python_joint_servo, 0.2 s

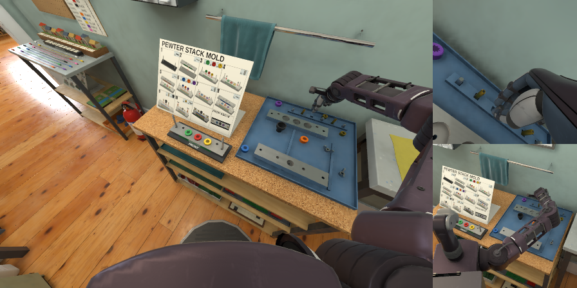R joints 101 58 -123 68 74 -44 54, 598 -454 77, 0 0 -100, 86 -51 1, 2, tips 13 33 104, 20 47 106, 6 47 105, -8 35 49, -18 34 44. Torso joints 600. Base. Camera 123 -5 510, 57 -2 -82, -3 -100 0
arm.servo_j([1.767, 1.007, -2.141, 1.180, 1.287, -0.770, 0.937])
arm.gripper.move(0.002)
arm.move_thumb(0.013, 0.033, 0.104)
arm.move_index(0.020, 0.047, 0.106)
arm.move_middle(0.006, 0.047, 0.105)
arm.move_ring(-0.008, 0.035, 0.049)
arm.move_little(-0.018, 0.034, 0.044)
torso.move(0.600)
base.move(0.000, 0.000, 0.000)

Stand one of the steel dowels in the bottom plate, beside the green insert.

arm.servo_j([1.830, 1.101, -2.108, 1.487, 1.117, -0.897, 1.113])
arm.gripper.move(0.000)
arm.move_thumb(0.013, 0.039, 0.102)
arm.move_index(0.019, 0.044, 0.104)
arm.move_middle(0.005, 0.045, 0.104)
